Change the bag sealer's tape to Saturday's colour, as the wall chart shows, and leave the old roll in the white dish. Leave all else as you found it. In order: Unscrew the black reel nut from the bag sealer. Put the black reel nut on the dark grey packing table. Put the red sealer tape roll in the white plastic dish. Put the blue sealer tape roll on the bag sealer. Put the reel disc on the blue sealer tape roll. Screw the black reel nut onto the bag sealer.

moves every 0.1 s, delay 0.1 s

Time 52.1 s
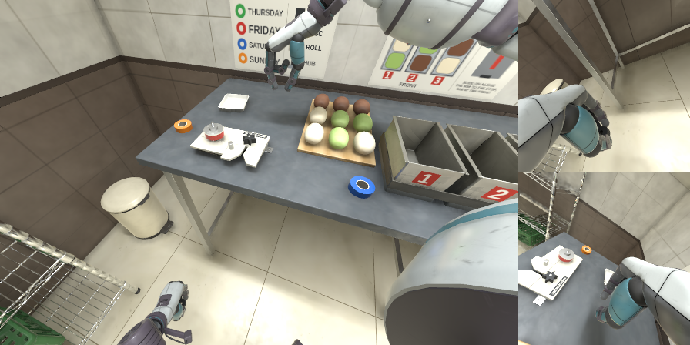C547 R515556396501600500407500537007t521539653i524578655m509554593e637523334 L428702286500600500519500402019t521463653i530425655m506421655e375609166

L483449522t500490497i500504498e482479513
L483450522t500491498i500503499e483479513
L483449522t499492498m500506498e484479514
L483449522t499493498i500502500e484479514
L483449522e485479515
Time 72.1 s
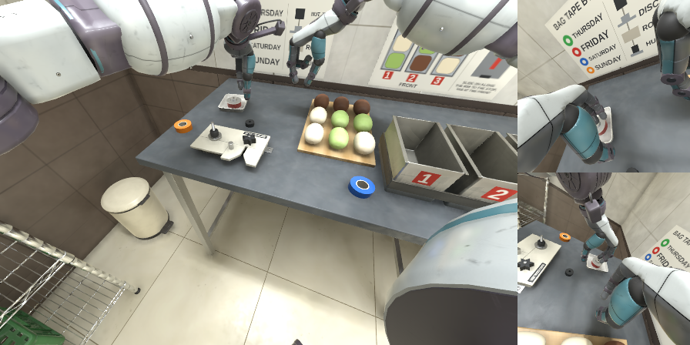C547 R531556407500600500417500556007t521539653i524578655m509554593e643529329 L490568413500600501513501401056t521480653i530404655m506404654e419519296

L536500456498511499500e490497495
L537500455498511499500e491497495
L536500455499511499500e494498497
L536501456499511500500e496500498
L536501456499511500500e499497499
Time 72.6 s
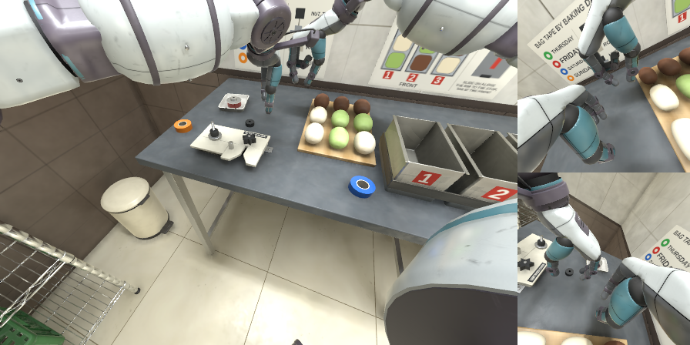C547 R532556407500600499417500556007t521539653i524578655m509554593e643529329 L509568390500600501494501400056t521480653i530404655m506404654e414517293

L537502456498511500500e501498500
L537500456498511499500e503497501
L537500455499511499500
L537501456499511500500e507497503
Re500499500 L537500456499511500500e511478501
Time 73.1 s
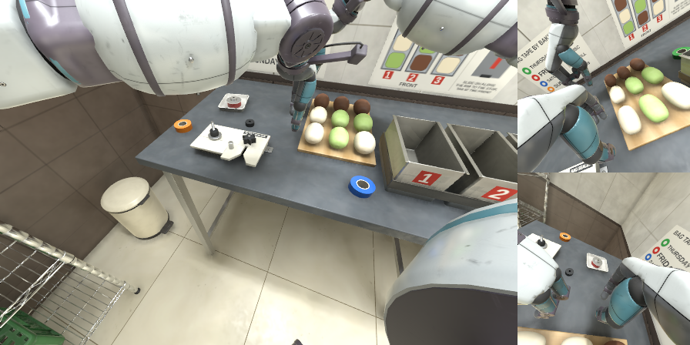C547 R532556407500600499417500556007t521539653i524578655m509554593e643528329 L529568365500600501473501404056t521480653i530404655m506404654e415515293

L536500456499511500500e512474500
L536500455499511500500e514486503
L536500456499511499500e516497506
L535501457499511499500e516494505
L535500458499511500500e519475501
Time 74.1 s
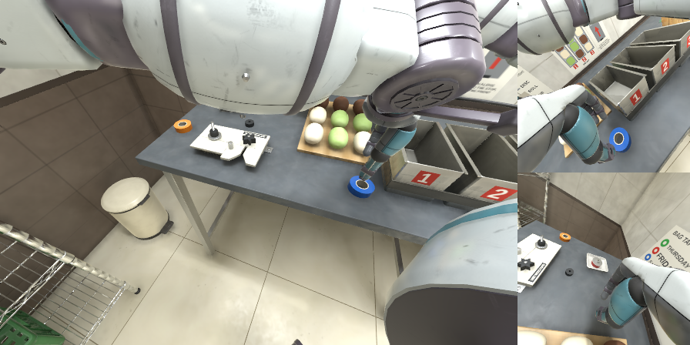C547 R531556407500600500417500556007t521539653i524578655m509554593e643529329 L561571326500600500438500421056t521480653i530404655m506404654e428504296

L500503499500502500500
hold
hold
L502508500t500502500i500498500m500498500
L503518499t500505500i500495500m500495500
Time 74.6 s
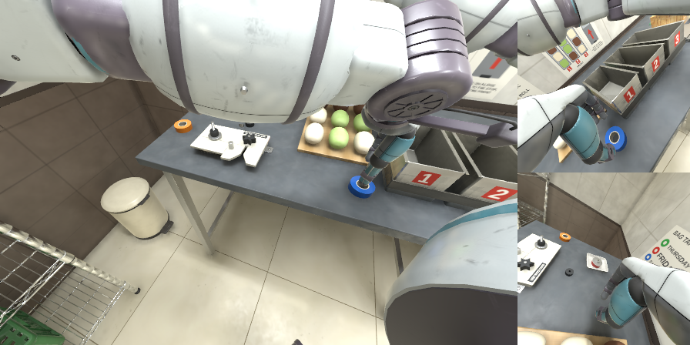C547 R531556407500600500417500556007t521539653i524578655m509554593e643529329 L561573326500600500436500423056t521480653i530404655m506404654e429505297

L503526499t500508500i500492500m500492500
L502528499
L500524500
L500515500e498516503
L500507500e498512502
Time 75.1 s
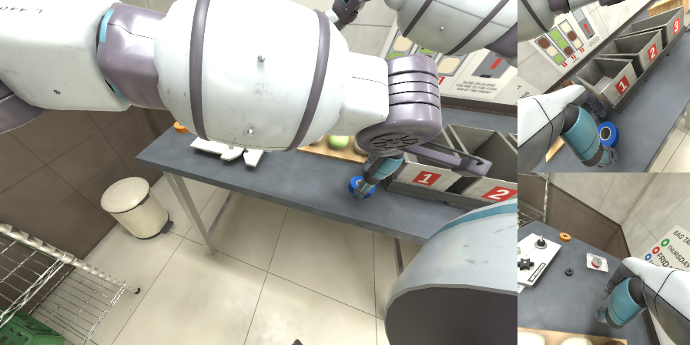C547 R531556407500600500417500556007t521539653i524578655m509554593e643529329 L562585325500600500436500423071t521488653i530396655m506396654e430514299

hold
hold
hold
Lt500496500i500502500m500502500
Lt500493500i500505500m500505500
Lt500490500i500509500m500508500
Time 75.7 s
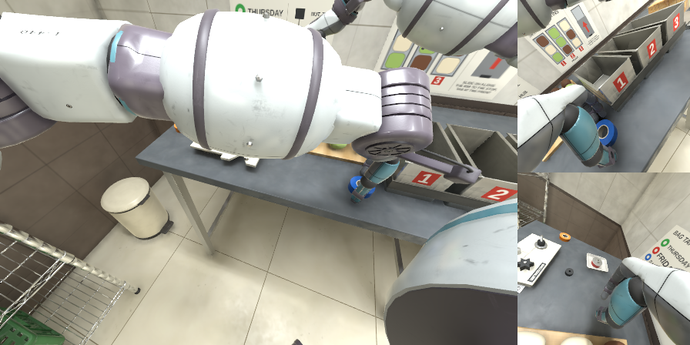C547 R531556407500600500417500556007t521539653i524578655m509554593e643529329 L562586325500600500436500423069t521486653i530397655m506397654e430515299

Lt500489500i500511500m500510500
Lt500490500i500511500m500511500
Lt500499500i500501500m500501500
Lt500495499i500502499m500500499
Lt501490498i499504499m500501499
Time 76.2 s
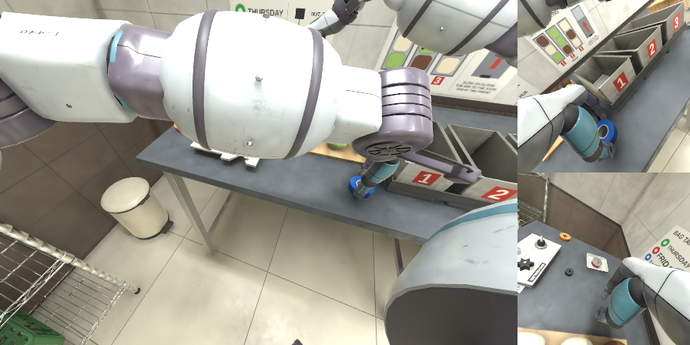C547 R531556407500600500417500556007t521539653i524578655m509554593e643529329 L562586325500600500436500423051t521477653i530407655m506406654e430515299

Li499506499
Lt501490498i499508499m500505499
Li500509499
hold
Lt500490499
L500498500i500507499
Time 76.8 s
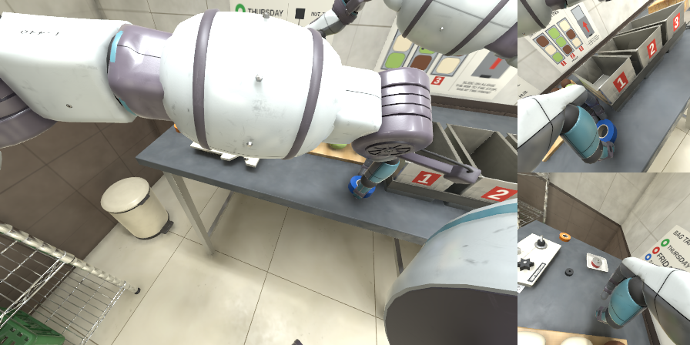C547 R531556407500600500417500556007t521539653i524578655m509554593e643529329 L562586325500600500436500423048t522476653i530408654m505407654e430515299

L500489500500497500500
L500478500500495500500
L499467500500493500500
L497460501500493500500e501470493
L490456505500493500500e497451485
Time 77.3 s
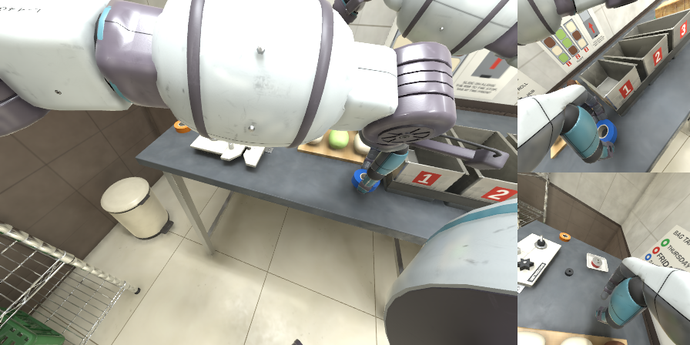C547 R531556407500600500417500556007t521539653i524578655m509554593e643529329 L562576325501600500442501419048t521476653i530408654m505407654e430508298

L481457509500493500500e488453481
L468467515500493500500e476472481
L457482519499493500500e467491483
L451493523499493500500e464501484
L451498524500493500500e463514487
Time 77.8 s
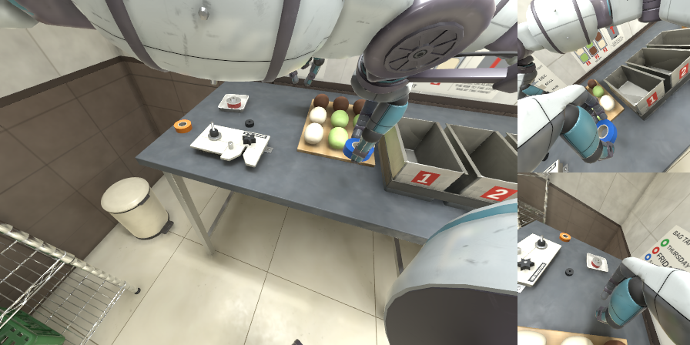C547 R531556407500600500417500556007t521539653i524578655m509554593e643529329 L547560332501600500452500412048t521476653i530408654m505407654e417495288

L451500523500493501500
L451501523500493501500
L451500523500493501500
L451501522500493500500e470504481
L451500522500493500500
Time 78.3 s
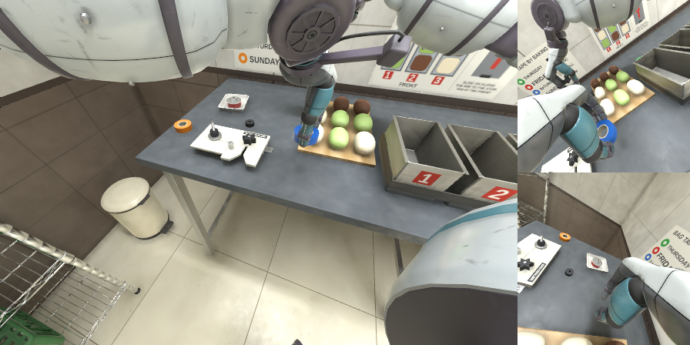C547 R531556407500600500417500556007t521539653i524578655m509554593e643529329 L522560344501600500464500407048t521476653i530408654m505407654e400501280

L452500523500493501500
L452500523500493501500
L451500523500493500500e477505482
L451500523500493500500e479503482
L451500523500493501500e482503484
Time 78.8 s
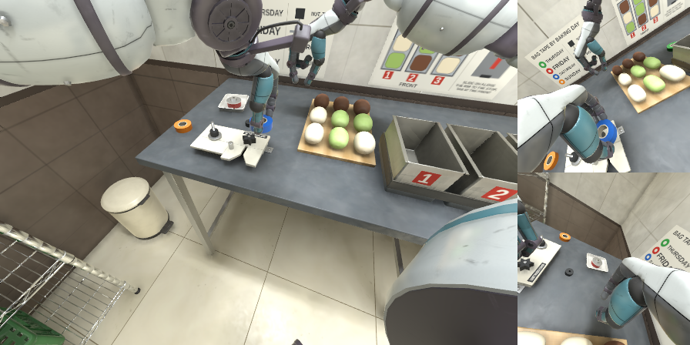C547 R531556407500600500417500556007t521539653i524578655m509554593e643529329 L496560356501600500476500403048t521476653i530408654m505407654e387504270

L452500522500493501500e483505485
L452500522501493500500e483507485
L455505521501495500500e486509488
L460510518e488509490
L476518511500499501500
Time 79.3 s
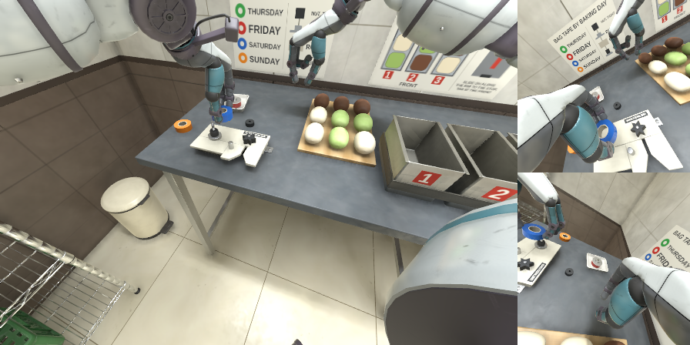C547 R532556407500600500417500556007t521539653i524578655m509554593e643528329 L472561367501600500486500401048t521476653i530408654m505407654e379508264

L491522504
L500523500
L501514501
L501506500
hold
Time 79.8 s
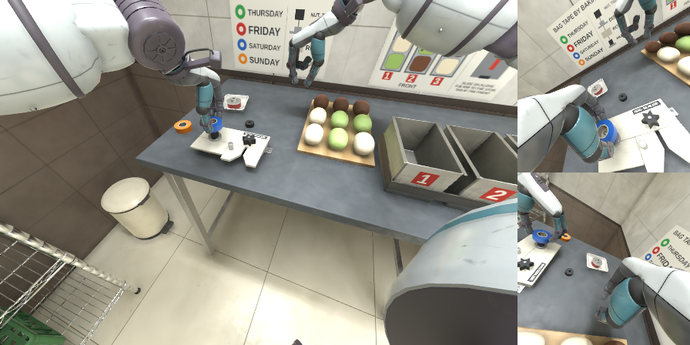C547 R531557408500600500417500556007t521539653i524578655m509554593e643529329 L467571369500600500486500401048t521476653i530408654m505407654e378514264

hold
L500500500
L500501500
L500502500
L500504499
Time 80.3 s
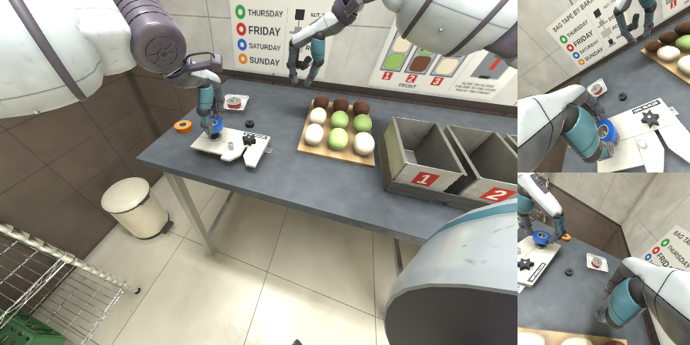C547 R531557408500600500417500556007t521539653i524578655m509554593e643529329 L467572369500600500487500401048t521476653i530408654m505407654e378514264

L500505499
L500505499
L500505500
L500505500
L500505500
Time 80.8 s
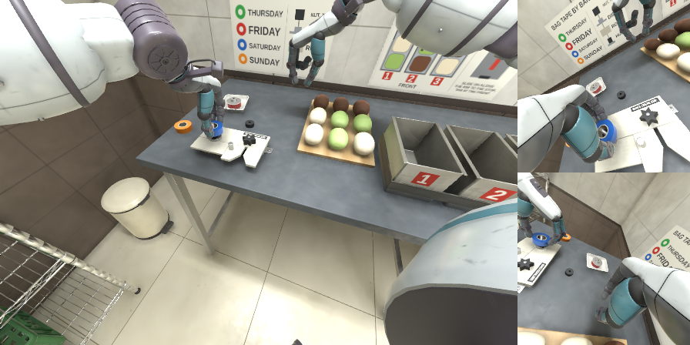C547 R531557408500600500417500556007t521539653i524578655m509554593e643529329 L467575369500600500487500401048t521476653i530408654m505407654e378516264

L500505500
L500505500
L500505500e500499500
L500506500
L500506500
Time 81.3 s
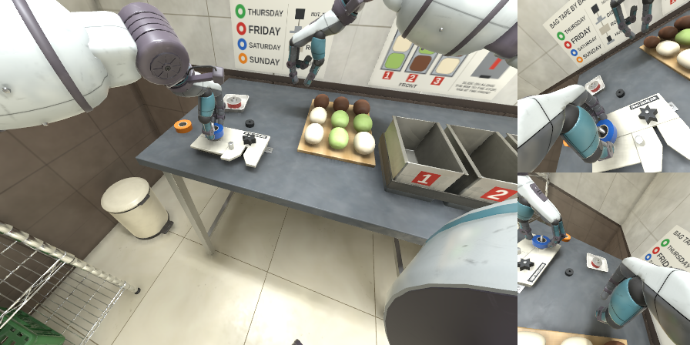C547 R532556407500600499417500556007t521539653i524578655m509554593e643529329 L467576369500600500486500401048t521476653i530408654m505407654e378516264

L500504500
L500505500
R500500500 L500500500
hold
Lt502489498m501503500
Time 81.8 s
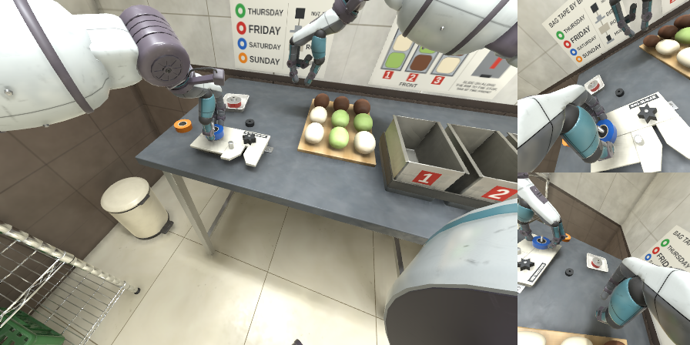C547 R532556407500600500417500556007t521539653i524578655m509554593e643529329 L467577369500600500487500401048t521476653i530408654m505407654e378516264

hold
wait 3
Lt500495500i500503500m500502500
Lt499500500i500499500m500499500
Lt500501500
Li500499500m500499500
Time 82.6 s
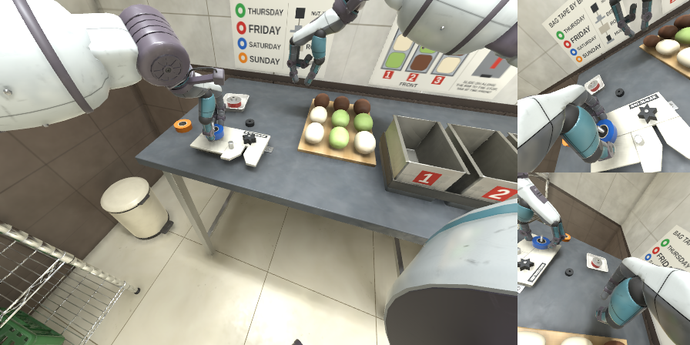C547 R532556407500600500417500556007t521539653i524578655m509554593e643529329 L467577369500600500487500401051t521477653i530407655m506406654e378516264

Lt500501500i500499500m500499500
Lt500501500i500498500m500498500
Lt500503500i500496500m500496500
Li500497500m500498500
Lt500503500
hold
L500496500
L500491500i499500500
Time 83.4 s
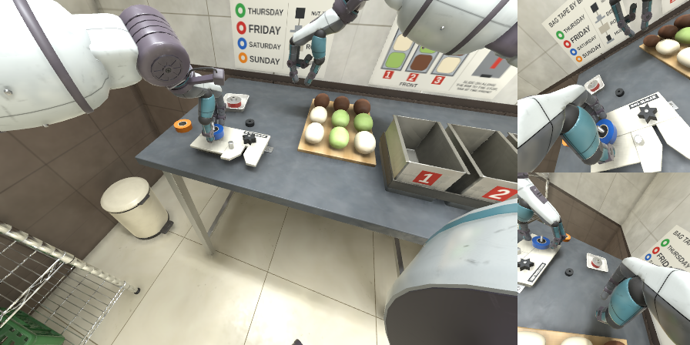C547 R532556407500600500417500556007t521539653i524578655m509554593e643529329 L467577369500600500487500401058t521481653i530403655m506403654e378516264

L500482500
L500474500
Re500500500 L500472500e502485497
L500476500e502486498
Re500497499 L500485500e501491499
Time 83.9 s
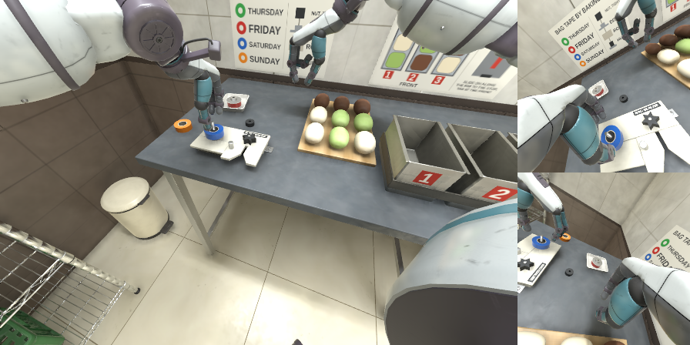C547 R532556407500600499417500556007t521539653i524578655m509554593e643529329 L467565369500600500487500401058t521481653i530403655m506403654e378511263

L500494500500500499500e500497499
hold
hold
hold
Lt500502500i500498500m500501499
Lt500509502i498489502m500514494
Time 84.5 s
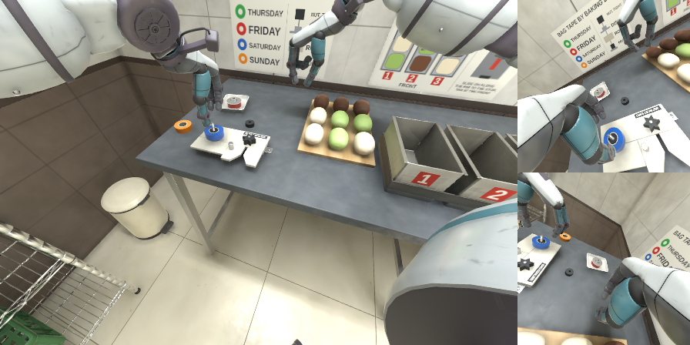C547 R531557408500600500417500556007t521539653i524578655m509554593e643529329 L467564369501600500487500401058t521481653i530403655m506403654e378510263

Lt500520501i495479501m501535472
Lt500527499i493473498m502540450
Lt500524497i494479496m502527453
Lm501508468
Lm501501487
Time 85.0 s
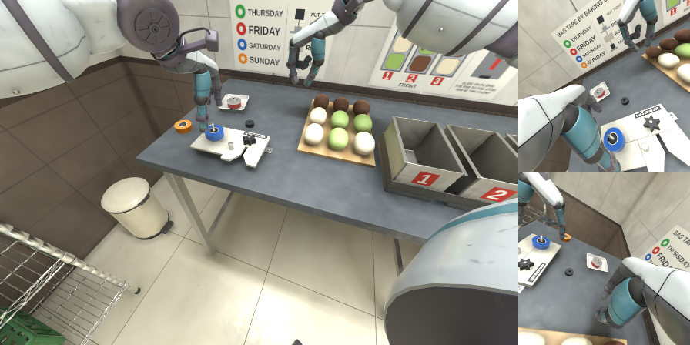C547 R531557408500600500417500556007t521539653i524578655m509554593e643529329 L467564369501600500487500401081t521511653i522373653m508445603e378510263

Lm500500493
hold
hold
hold
L501499511500498500500t500498500i499509502
